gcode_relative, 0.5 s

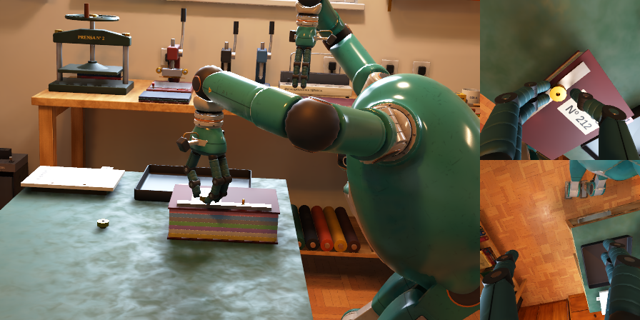R 308 -226 280, 0 0 -100, 0 100 0, 126, tips 0 -75 146, 12 74 147, -12 74 147. L 427 350 100, 1 0 -100, 86 -52 1, 30, tips 0 24 145, 12 -23 146, -12 -23 146. Base. Camera 69 1699 538, 20 -95 -25, -97 -22 5

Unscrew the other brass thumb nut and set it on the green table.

T2 G91 G1 X-0.2 Y0.3 Z-1.2 A0.0 B0.1 C3.0 S21.2
T2 M100 (thumb) 0.0 -4.8 -0.1
T2 M100 (index) 0.0 2.9 0.1
T2 M100 (middle) 0.0 3.7 0.1
